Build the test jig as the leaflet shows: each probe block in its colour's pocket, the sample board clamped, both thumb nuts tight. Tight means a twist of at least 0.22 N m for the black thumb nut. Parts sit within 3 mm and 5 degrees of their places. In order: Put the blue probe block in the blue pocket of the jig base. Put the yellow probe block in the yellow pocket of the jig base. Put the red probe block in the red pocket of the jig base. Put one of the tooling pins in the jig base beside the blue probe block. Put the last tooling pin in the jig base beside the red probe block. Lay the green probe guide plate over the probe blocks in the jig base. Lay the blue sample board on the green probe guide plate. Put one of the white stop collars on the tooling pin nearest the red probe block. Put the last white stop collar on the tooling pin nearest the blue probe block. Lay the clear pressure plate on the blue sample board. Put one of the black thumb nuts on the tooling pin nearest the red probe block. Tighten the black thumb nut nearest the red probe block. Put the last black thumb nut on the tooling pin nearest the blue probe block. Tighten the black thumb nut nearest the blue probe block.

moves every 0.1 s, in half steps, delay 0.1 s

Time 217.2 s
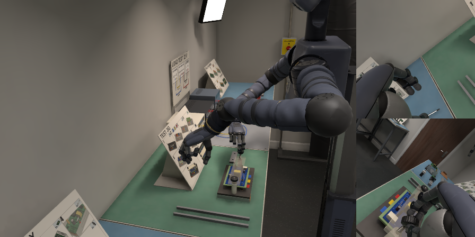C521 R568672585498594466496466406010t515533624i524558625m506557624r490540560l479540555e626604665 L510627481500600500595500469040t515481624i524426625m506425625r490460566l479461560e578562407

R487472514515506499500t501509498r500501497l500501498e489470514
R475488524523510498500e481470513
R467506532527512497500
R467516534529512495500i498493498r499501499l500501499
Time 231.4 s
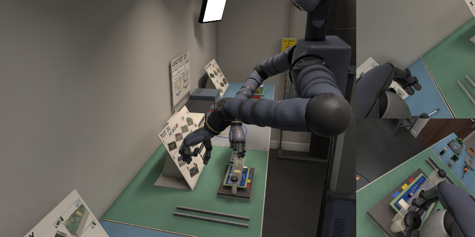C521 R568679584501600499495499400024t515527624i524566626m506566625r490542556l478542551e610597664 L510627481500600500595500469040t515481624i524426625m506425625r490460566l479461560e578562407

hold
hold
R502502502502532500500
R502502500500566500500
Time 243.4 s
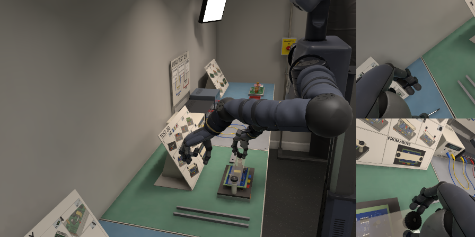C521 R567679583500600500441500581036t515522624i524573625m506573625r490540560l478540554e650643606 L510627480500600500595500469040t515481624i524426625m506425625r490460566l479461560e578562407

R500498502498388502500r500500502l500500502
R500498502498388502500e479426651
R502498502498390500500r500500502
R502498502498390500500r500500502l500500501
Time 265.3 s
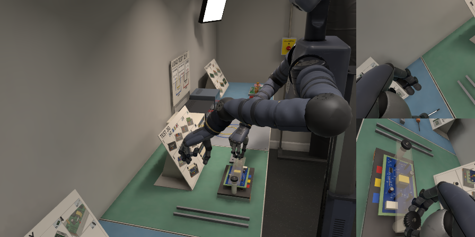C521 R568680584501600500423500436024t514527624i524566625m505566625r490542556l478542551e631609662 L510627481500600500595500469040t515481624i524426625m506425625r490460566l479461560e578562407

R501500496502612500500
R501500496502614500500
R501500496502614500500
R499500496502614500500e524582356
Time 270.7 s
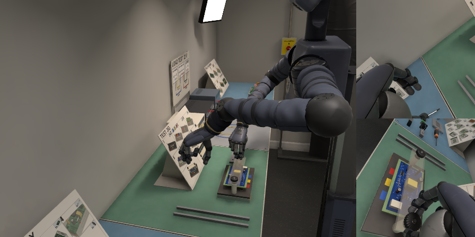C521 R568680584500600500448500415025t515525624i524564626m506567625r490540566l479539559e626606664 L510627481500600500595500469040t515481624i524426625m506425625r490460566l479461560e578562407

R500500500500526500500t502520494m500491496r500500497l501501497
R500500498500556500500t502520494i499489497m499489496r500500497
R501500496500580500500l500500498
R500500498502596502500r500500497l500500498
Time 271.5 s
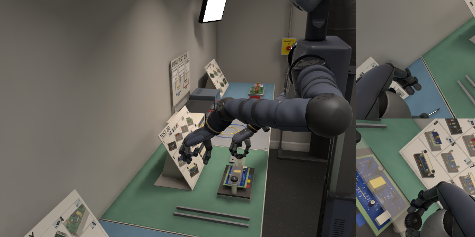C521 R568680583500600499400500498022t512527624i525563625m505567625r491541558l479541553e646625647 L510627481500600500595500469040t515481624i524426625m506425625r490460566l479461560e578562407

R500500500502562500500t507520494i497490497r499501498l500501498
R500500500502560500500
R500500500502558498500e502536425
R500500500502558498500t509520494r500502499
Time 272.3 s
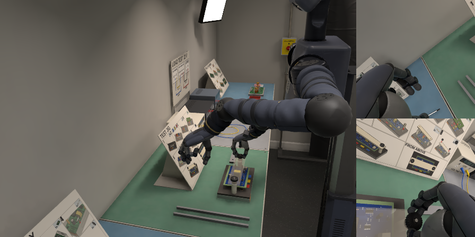C521 R567680583499600500435500576022t510528623i524563625m506568625r490543556l478542551e650642613 L510627481500600500595500469040t515481624i524426625m506425625r490460566l479461560e578562407

R504500501500560498500
R506500503502558498500t509520494i497489497m500485495
R507500503502538498500
Rt499514496i499494498m499484494
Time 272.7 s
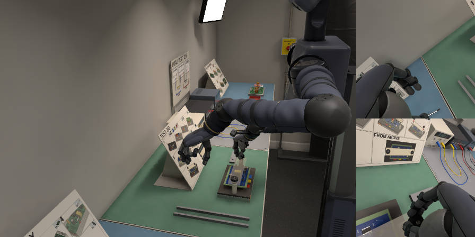C521 R566680583499600500470499596011t523535622i523557624m507567625r490543556l478542551e646645598 L510627480500600500595500469040t515481624i524426625m506425625r490460566l479461560e578562407

Rt494510497i499494498m499487496
Rt493509497
Rt495509497m500488496
Rt494504499i500500499m500492497r500499502l500499501
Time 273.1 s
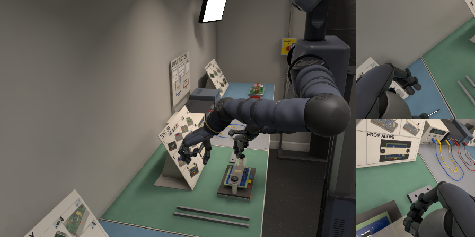C521 R566680584499600501473499596004t524540621i522554624m506565626r490543556l478542551e645645595 L510627481500600500595500469040t515481624i524426625m506425625r490460566l479461560e578562407

Rt492491502i501511501m500501499r500499504l501499504
Rt491481503i501514502m500508500r500497507l501498507
Rt491479503i501517502m500509500r500499505l500499504
Rt490480501i500512501
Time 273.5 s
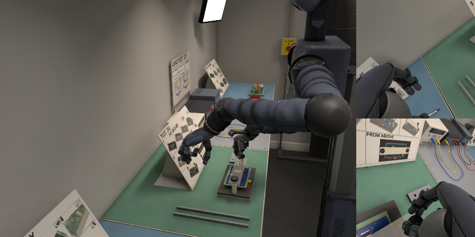C521 R567680584500600501474499596023t520529624i523566625m507570625r490541561l479540556e645645595 L510627481500600500595500469040t515481624i524426625m506425625r490460566l479461560e578562407

Rt496491500i500506500r500500502l500500502
Rt500499500r500500502
R498500500r500500502
Rt501503500m500499500r500500502
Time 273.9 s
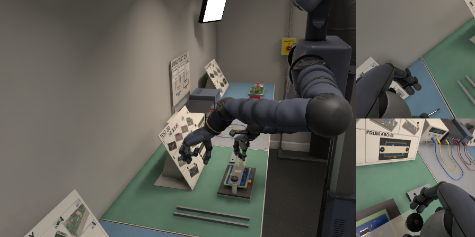C521 R568680583500600501473499596042t514517625i523574626m507575626r490541564l478540559e646645595 L510627481500600500595500469040t515481624i524426625m506425625r490460566l479461560e578562407

Rl500499501
hold
hold
hold
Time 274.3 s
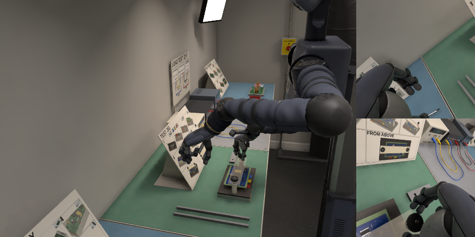C521 R567680583500600500473499596040t515519624i523574626m507574626r490541566l478539560e646645595 L510627481500600500595500469040t515481624i524426625m506425625r490460566l479461560e578562407

hold
R500500502
hold
R500500502
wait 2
Rt500502500i500498500m500498500
R502500500500498500500t501505499i500497499m500497499
R502500500500492500500t500501500i500499500m500499500
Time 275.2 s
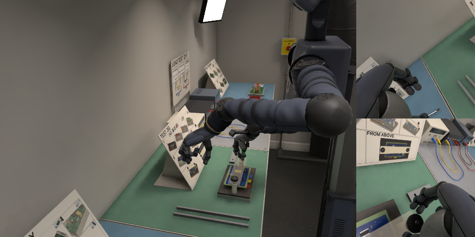C521 R567680584500600500473499596038t515520624i523573626m507573626r490541566l478539560e646645595 L510627481500600500595500469040t515481624i524426625m506425625r490460566l479461560e578562407

R504498501500482500500t500501500
R508496502500464500500t500499500e517494552
R510496502498444500500e523488580
R507498503498424500500e525478603
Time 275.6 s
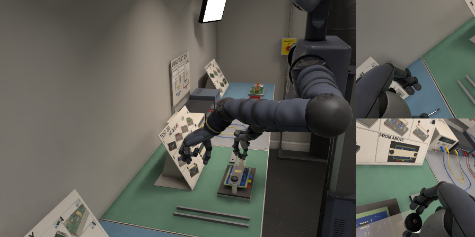C521 R568679584500600501454499589036t515521624i524573626m507572626r490541566l478539560e648644601 L510627480500600500595500469040t515481624i524426625m506425625r490460566l479461560e578562407

R506500503500414500500e519468614
R504500503500424500500
R500500500498442500500
R498502498498468500500
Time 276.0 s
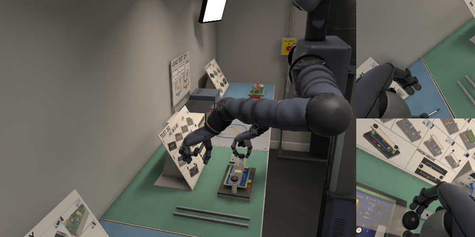C521 R569679584500600501414500551036t515521624i524573626m507572626r490541566l478539560e652638623 L510627481500600500595500469040t515481624i524426625m506425625r490460566l479461560e578562407

R500506498
R500504500
hold
hold
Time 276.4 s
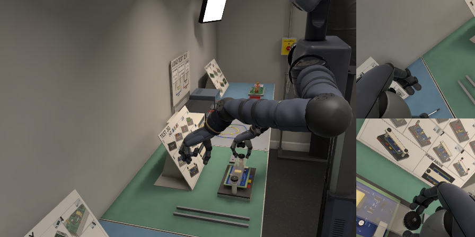C521 R569680584500600500409500542036t515521624i524573626m507572626r490541566l478539560e652636628 L510627480500600500595500469040t515481624i524426625m506425625r490460566l479461560e578562407

hold
Rt500504501i500495500m500494500
hold
Rt500505500i500494500m500494500
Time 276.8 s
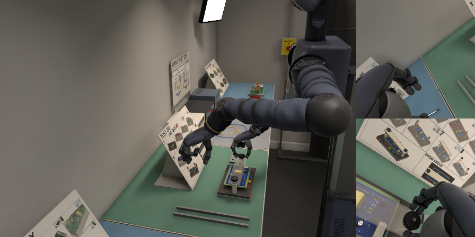C521 R569680584500600500410500543032t515523625i524570626m507569626r490541566l478539560e652636628 L510627481500600500595500469040t515481624i524426625m506425625r490460566l479461560e578562407

Rt500506500i500494500m500494500
Rt500502500i500494500m500499500
Rt500505498i500498499m500497498
Rt501514496i499495498m499493497r500500498l501501498
Rt501517495i499493497m499491496r500500497
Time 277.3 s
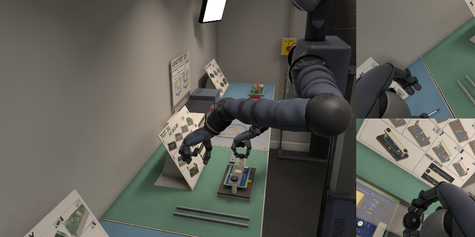C521 R569680584500600500410500543026t515525625i524566626m507567626r490541566l478539560e652636628 L510627481500600500595500469040t515481624i524426625m506425625r490460566l479461560e578562407

R500500500500510502500m499492497l501501497
R500498500500528500500m500492497r500500497
R500498500500546500500r500500497l500500498e497524440
R500498500502558500500t503516496m500491497r500500497l500500498
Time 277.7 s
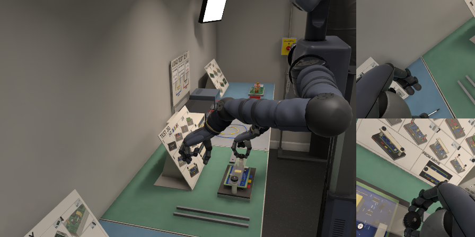C521 R569680584500600500414500551024t514527624i524565625m506566625r490541563l479540557e653638624 L510627481500600500595500469040t515481624i524426625m506425625r490460566l479461560e578562407

R500498500502558500500t505518495i498492498m500490497r500500497l500500498
R500498500500550500500t508520494i498491498m499489496l500501498
R502498502500534500500t511521494m499488495r500501497l500501498
Rt513521494l500501498
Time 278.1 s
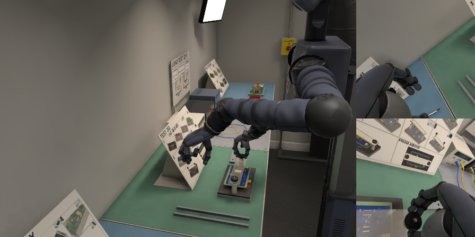C521 R569680584500600500440500580022t508528623i525564625m507567626r490541559l479540554e651642609 L510627480500600500595500469040t515481624i524426625m506425625r490460566l479461560e578562407

Rt514521494i497490497l500501498
Rr499501499
hold
Rt515521494r499501499l500500499
hold
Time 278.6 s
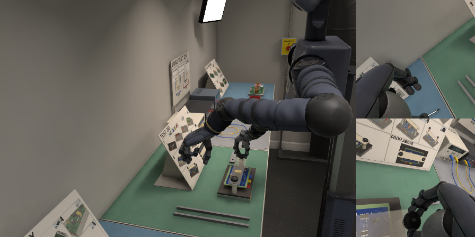C521 R569680584500600500445500583022t509528624i524565625m506566625r490542557l478542551e651643607 L510627481500600500595500469040t515481624i524426625m506425625r490460566l479461560e578562407

hold
Rt516522493m499489496
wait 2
Rt508511497i499495498m500495498
Rt499500500i500499500m501500500
Rt500498500i500501500m500502500
R498498498t501497500i500503500m500503500
Rt502497500i500504500m500503500
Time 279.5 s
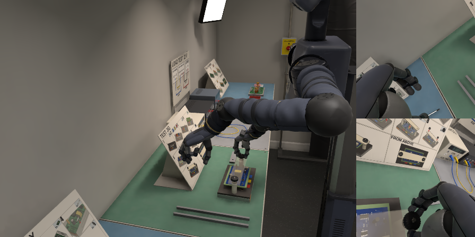C521 R569680584499600500445500583025t508526624i524566625m507567626r489542556l478542551e651643607 L510627481500600500595500469040t515481624i524426625m506425625r490460566l479461560e578562407

Rt503493500i500508500m500507500r500499502l500499501
Rt503495500r501497503l501497503
Rt504497501m500504500r500498506l501498505
Rr500499504
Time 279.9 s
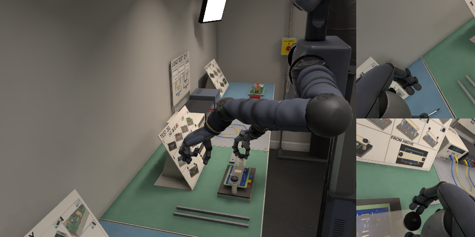C521 R569680584500600500445500584038t512520624i524573625m506573625r490541558l478540552e651643606 L510627481500600500595500469040t515481624i524426625m506425625r490460566l479461560e578562407

Rt502500500i499500500r500500503
Rr500500502l500500502
Rr500500502
Rr500500502l500500502
Rr500500502
Rr500500502l501500502
